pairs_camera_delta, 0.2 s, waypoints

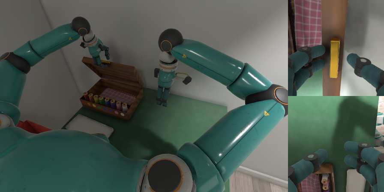R 84 13 583, 3 73 68, -39 63 -67, 24, tips 0 -21 146, 12 20 146, -12 20 147. L -213 -193 799, 19 38 91, 33 -89 31, 32, tips 0 25 145, 12 -24 147, -12 -24 147. Base. Camera 1479, -3 -73 -68

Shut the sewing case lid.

R: position x=+0 y=+0 z=+0 grip=-1 thumb thumb_x=+0 thumb_y=+0 thumb_z=+0 index index_x=+0 index_y=+0 index_z=+0 middle middle_x=+0 middle_y=+0 middle_z=+0 | L: position x=-2 y=+5 z=-1 rotation rx=+0.6 ry=+0.2 rz=-0.3 grip=-1 thumb thumb_x=+0 thumb_y=+0 thumb_z=+0 index index_x=+0 index_y=+0 index_z=+0 middle middle_x=+0 middle_y=+1 middle_z=+0
